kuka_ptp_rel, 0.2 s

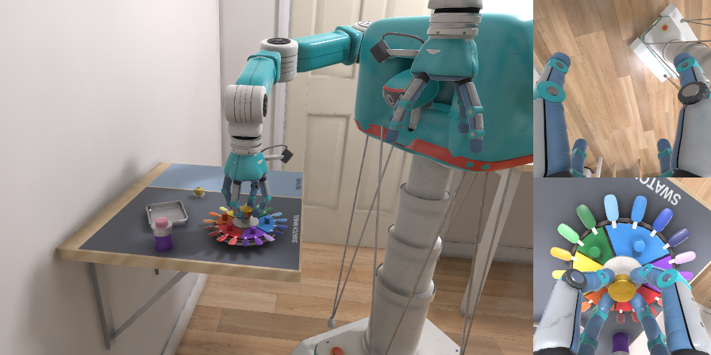R joints 86 10 -84 52 -90 78 -164, 522 4 58, -1 0 -100, 74 68 -1, 28, tips 0 -20 123, 21 0 123, 0 21 123, -20 0 123. L joints 79 71 -51 132 -72 99 -10, 323 238 264, -1 -1 -100, 0 -100 1, 126, tips 0 73 123, 73 0 123, 0 -73 123, -73 0 123. Torso joints 445. Base. Camera 750 584 383, -39 -84 -38, -91 41 3

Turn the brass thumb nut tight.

R: PTP_REL {A1 0.13, A2 -0.15, A3 -0.12, A4 -0.17, A5 0.09, A6 0.05, A7 17.76}
R: GRIP(22.0)
R: SET_thumb({thumb_x 0.0, thumb_y -1.2, thumb_z 0.1})
R: SET_index({index_x -2.4, index_y 0.0, index_z 0.5})
R: SET_middle({middle_x 0.0, middle_y -1.5, middle_z 0.0})
R: SET_ring({ring_x 1.7, ring_y 0.0, ring_z 0.0})
